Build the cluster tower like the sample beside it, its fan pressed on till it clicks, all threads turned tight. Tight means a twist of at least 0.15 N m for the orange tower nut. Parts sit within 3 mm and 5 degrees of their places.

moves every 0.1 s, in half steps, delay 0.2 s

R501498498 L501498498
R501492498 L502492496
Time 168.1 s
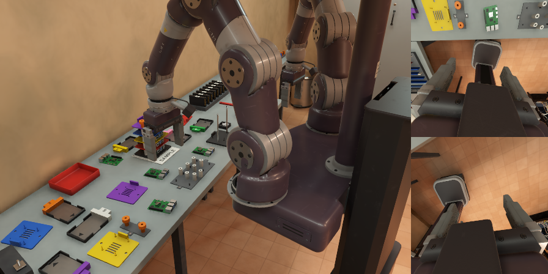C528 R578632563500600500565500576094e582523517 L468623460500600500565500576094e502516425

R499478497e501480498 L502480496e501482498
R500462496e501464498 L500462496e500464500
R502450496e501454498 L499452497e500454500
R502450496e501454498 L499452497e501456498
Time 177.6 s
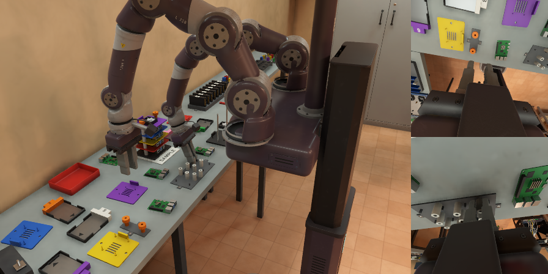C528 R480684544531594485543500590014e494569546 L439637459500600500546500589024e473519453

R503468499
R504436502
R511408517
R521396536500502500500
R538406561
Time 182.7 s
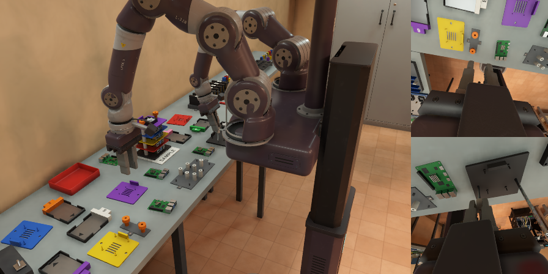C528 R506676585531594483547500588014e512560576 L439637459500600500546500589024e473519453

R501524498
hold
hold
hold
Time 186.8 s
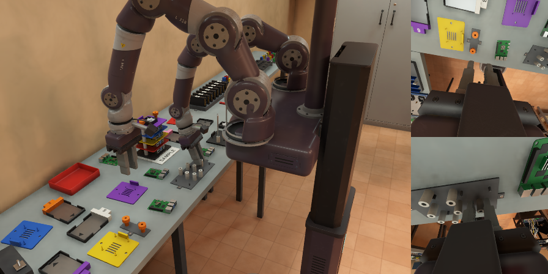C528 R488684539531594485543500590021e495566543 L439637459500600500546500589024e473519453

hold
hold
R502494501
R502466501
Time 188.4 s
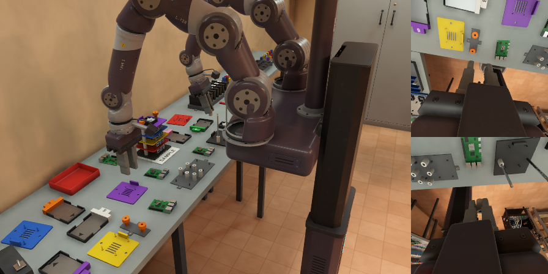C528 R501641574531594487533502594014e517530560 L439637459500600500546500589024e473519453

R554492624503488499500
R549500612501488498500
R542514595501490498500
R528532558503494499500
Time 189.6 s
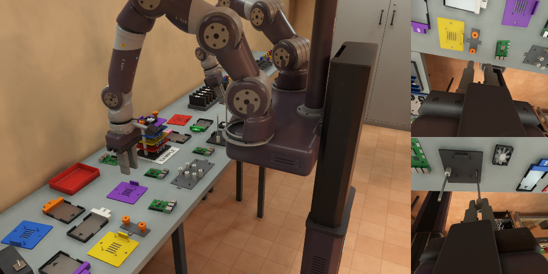C528 R514647606533594492523500597014e524539578 L439637459500600500546500589024e473519453

R515504492
R507500495
hold
hold
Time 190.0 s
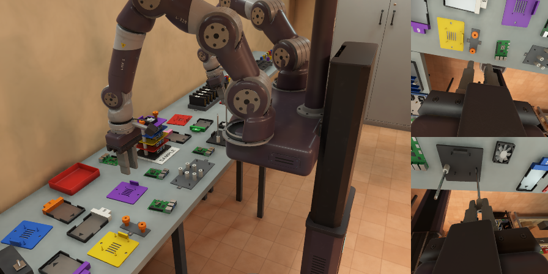C528 R516648606533594493521500598014e525539578 L439637459500600500546500589024e473519453

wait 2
R503502499
R503506499502500501500
R501510498
R501510498
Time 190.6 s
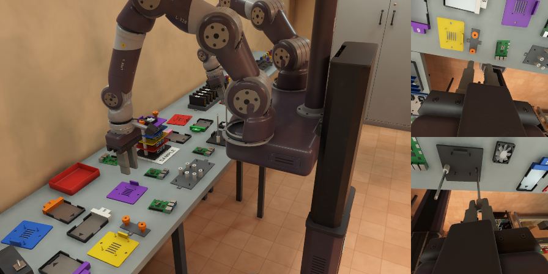C528 R516648606533594493521500598014e525539579 L439637459500600500546500589024e473519453

R501510498
R503510499
R503508499
hold
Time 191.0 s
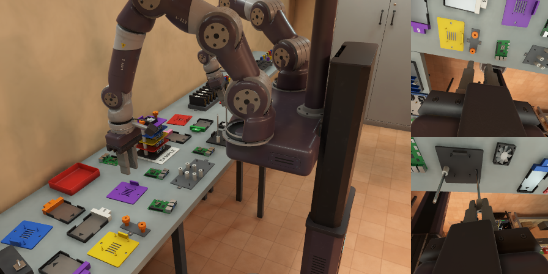C528 R516651606533594493521499598014e524541579 L439637459500600500546500589024e473519453

hold
R501498498
hold
R501512498
R501534498
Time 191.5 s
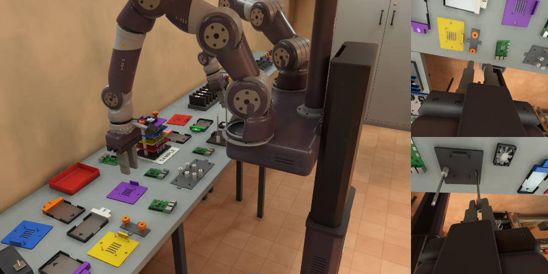C528 R516652606533594493521499598014e524541579 L439637459500600500546500589024e473519453

R501560498
R501582498
R503594499e482576525 Le501502503
R503598499
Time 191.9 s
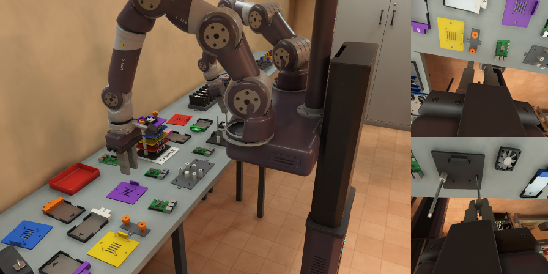C528 R516663606534594493521500598014e521551582 L439637459500600500546500589024e473519453

R501586498
R501564498
R501534498
R501512498
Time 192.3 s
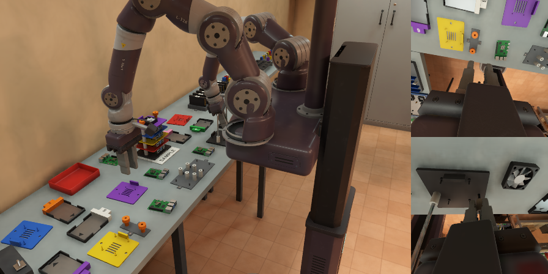C528 R516681606534594493521500598014e519566585 L439637459500600500546500589024e473519453

hold
hold
R501498498499500502510
R503498499499500502507
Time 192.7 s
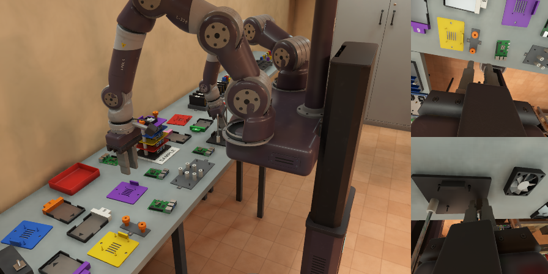C528 R516683606533594494521499598014e519567585 L439637459500600500546500589024e473519453

R503498499500500500500
hold
R501494498
R501466498
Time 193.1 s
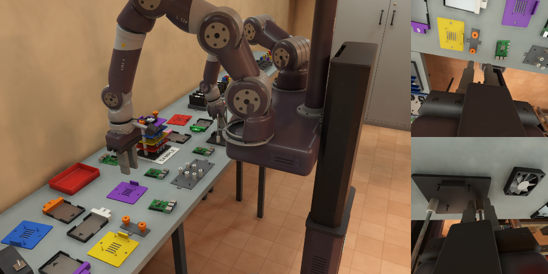C528 R516683606533594493521500598021e519567585 L439637459500600500546500589024e473519453

R501434498
R500398500
R503378499
R503366499
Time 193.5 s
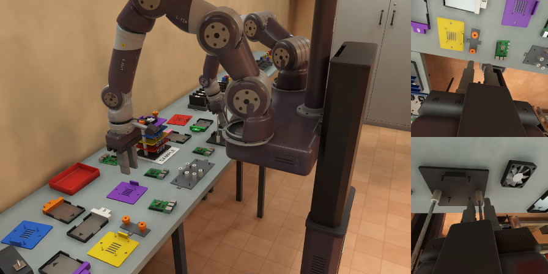C528 R516671606532594494521499598021e520556584 L439637459500600500546500589024e473519453

R497368496500502500500
R472384485504516502500
R442408469510530503500
R410444452515546506500
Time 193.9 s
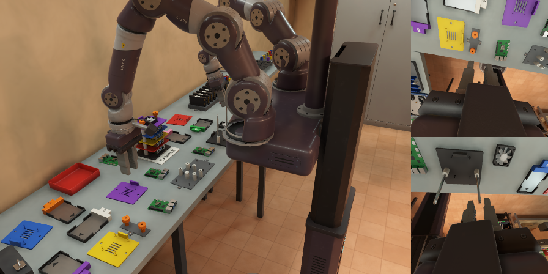C528 R514645605531595494525498597021e524536577 L439637459500600500546500589024e473519453

R392474440518556509500
R382490437518562514500
R377492437517564516500
R378494435515564515500
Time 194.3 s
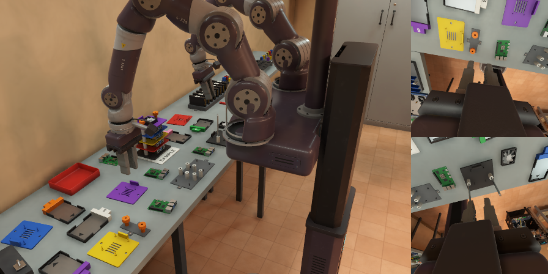C528 R493637594523597496558490581021e518531567 L439637459500600500546500589024e473519453

R378492435512564516500
R378492435511566517500
R380492436509564516500
R389492441508560515500
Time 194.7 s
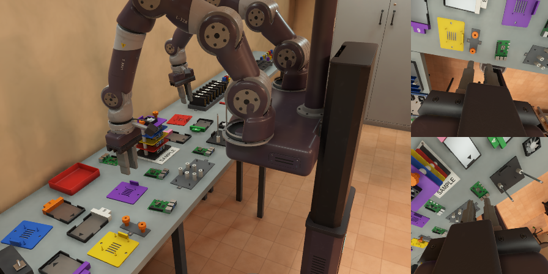C528 R469636580512599498589491545021e509534558 L439637459500600500546500589024e473519453

R401494447506554514500
R422494459502542513500
R444496468502530510500
R470496484501516507500
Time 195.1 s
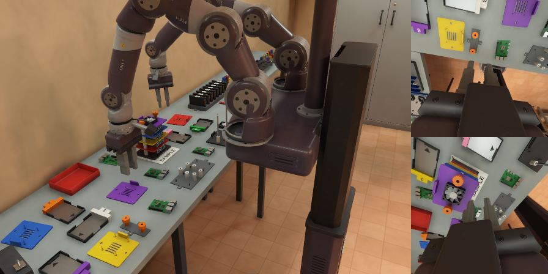C528 R449635569503600500600497509021e502539551 L439637459500600500546500589024e473519453

R490498493500506504500
hold
hold
B501499499
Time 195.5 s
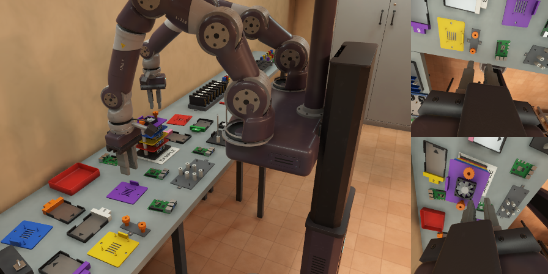C528 R445635566500600500600500502021e501540549 L439637459500600500546500589024e473519453

B506494489
B516483473
B526472455
B533463443
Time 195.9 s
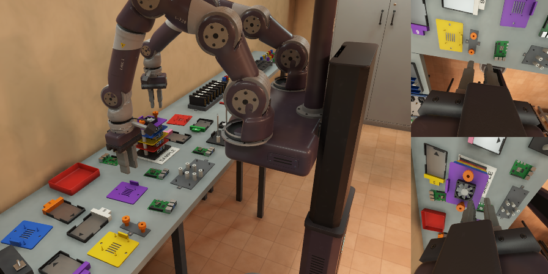C528 R447634572500600501600500499021e502541555 L438637465500600501549499587024e471519459

B535461439
B532464443
B525473456
B515484474
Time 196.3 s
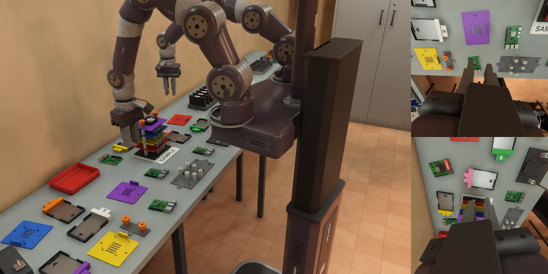C528 R459636613500600499598500482021e511541583 L432638509500600499563501578024e465519494

B509494487
B514496486
B527492476
B537488467
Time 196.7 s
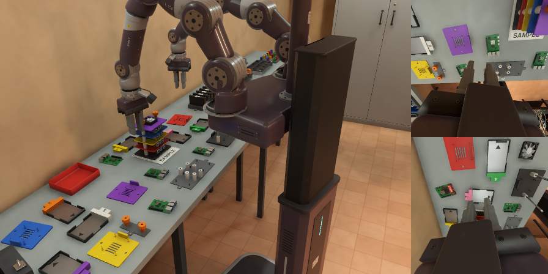C528 R466634622499600500597501476021e515540592 L433637520500600500568500574024e463519506

B537487467
B528490475
B514495488
hold
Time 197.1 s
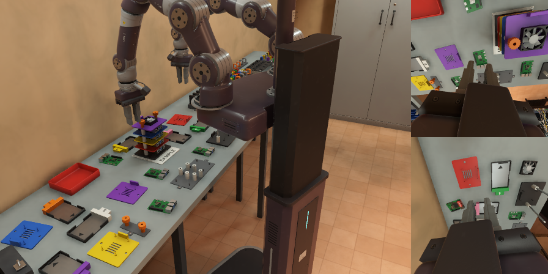C528 R467636647500600499595500468021e515541609 L426638548500600499574501567024e456519528

hold
hold
hold
hold
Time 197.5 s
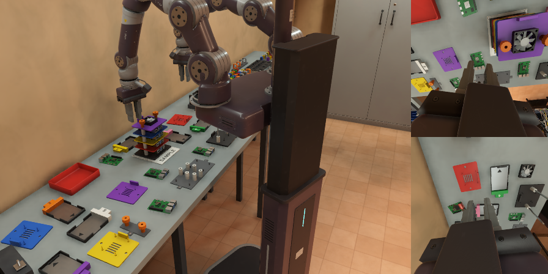C528 R469633643499600501595501468021e516540609 L427637544500600501574500567024e456519528

hold
hold
hold
hold
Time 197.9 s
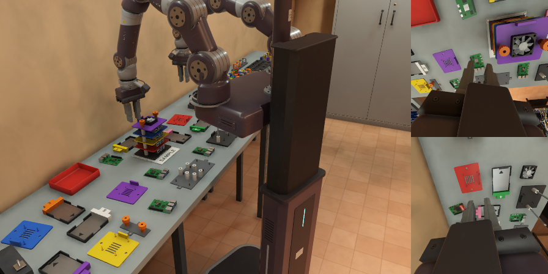C528 R468635646500600500595500468021e516540610 L426638547500600500574500567024e456519529

hold
R499518502500500500494
R499538502
R498556499
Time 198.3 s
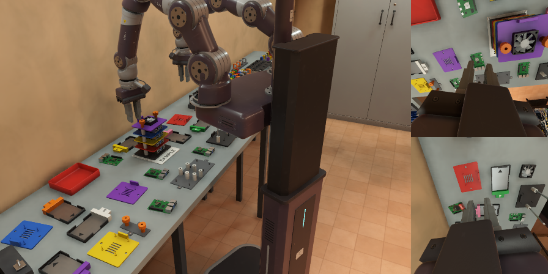C528 R468636645500600500595500468016e515541610 L426637546500600500574500567024e456519529

R497564496
R497568496
R499570497
R501570498
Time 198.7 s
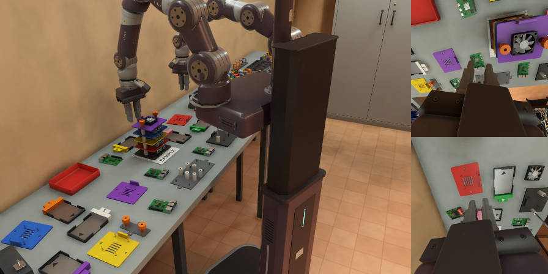C528 R467649645500600500595500468015e512550612 L426637546500600500574500567024e456519529

R501572498
R503570499
R503570499
R503564499
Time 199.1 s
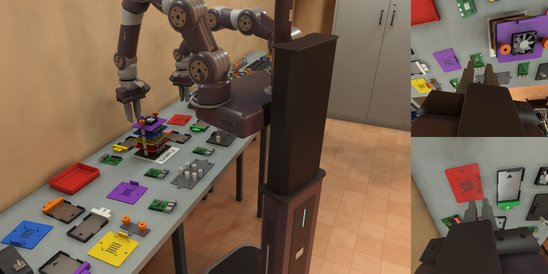C528 R467664645500600500595500468015e510562613 L426637547500600500574500567024e456519529

R503558499
R503544499
R503530499
R503514499
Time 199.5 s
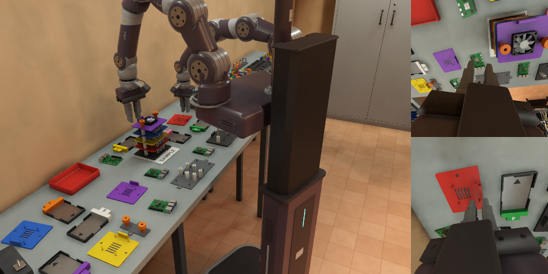C528 R467677645500600500595500468015e509573614 L426637546500600500574500567024e456519529

hold
hold
R507510499500500500500
R512522499
R512530499500502500500
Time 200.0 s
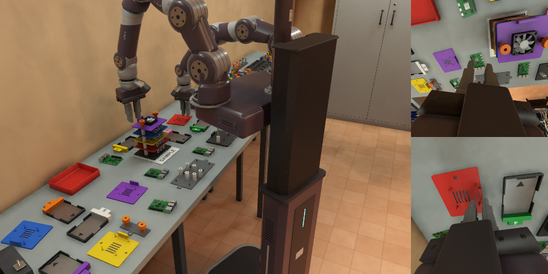C528 R467679645500600500595500468015e509575614 L426637546500600500574500567024e456519529

R504530500
R503526499
R503520499
R503510499
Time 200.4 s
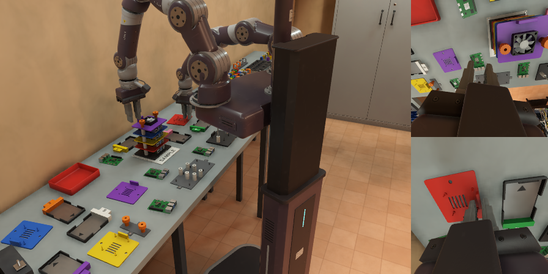C528 R468685645500600500594500467015e509581614 L426637547500600500574500567024e456519529

hold
hold
R501498498500500500486 L503498499500500500503
hold
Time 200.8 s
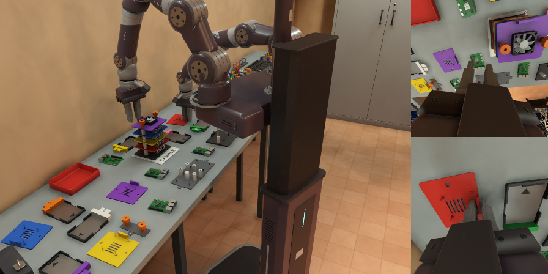C528 R469688645500600500594500467015e510583614 L426637546500600500574500567024e456519529

hold
R503498499
R503492499 L500500500500496500500
R503468499 L487512502500480500500
R504438500 L472524506500458500500
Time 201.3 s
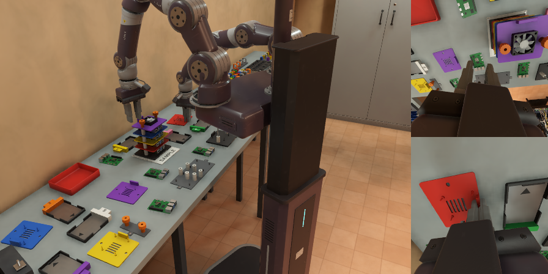C528 R468687645500600500594500467005e509582614 L426637546500600500574500567027e456519529

R519410499 L456538510500434500500
R540396497 L444546511499420502500
R573408496 L442550512501414503500
R600426495499498497500 L441550514501414503500
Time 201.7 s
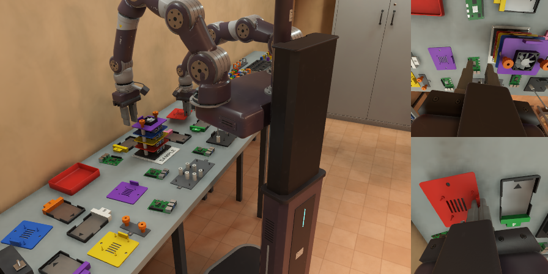C528 R471674645499600501594501467005e511564615 L419644548501600500546500589027e448527531

R615438493 L440552515501412503500
R615440493 L440550515501412503500
R616440494 L441552514501412503500
R616440494498498499500 L439552513501412503500
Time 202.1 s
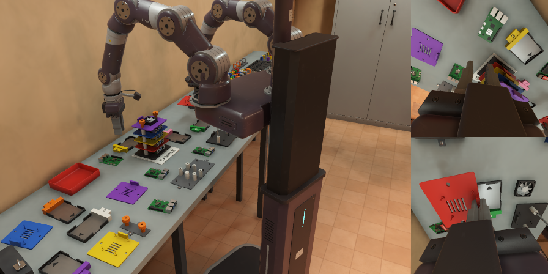C528 R490659645499600501595501468005e523544616 L406655551501600500486500599027e439541533

R616442494 L439552513499412502500
R615442493 L438550514501412503500
R608446494 L442552515501418503500
R594452494499498497500 L450552512501430503500
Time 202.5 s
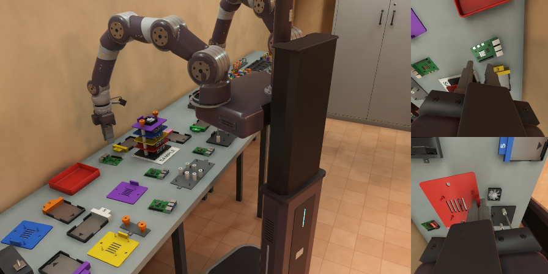C528 R513647644499600500595501469005e538529615 L393666554501600499430501571027e432557534

R575462495 L468550508501452503500
R556472496 L485544503501474503500
R532484499 L493526501
hold
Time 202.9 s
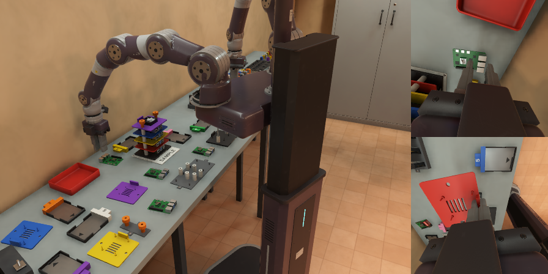C528 R531639644499600500595501470005e549521612 L384676556501600500406501535027e429572535

R503498499
hold
L504498502
L509496514
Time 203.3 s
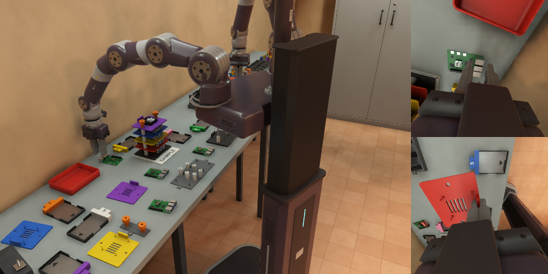C528 R533637644500600500595500470005e549520612 L384679556500600500406500533027e429573535

L512494524
L509494521500502500500
hold
hold
